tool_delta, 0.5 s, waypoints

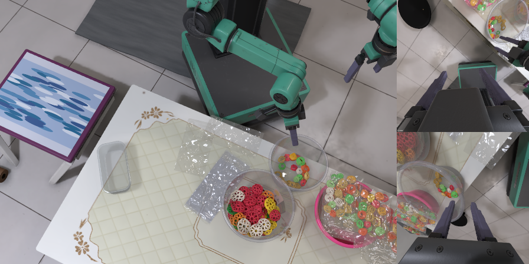R 305 1168 449, 29 94 -20, -4 22 97, 39. L 458 974 557, 0 100 0, -94 0 -35, 80. Camera 1282, 1 93 37, 100 -1 0

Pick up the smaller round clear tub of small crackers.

R500500532500500500485 L500500500500500500500
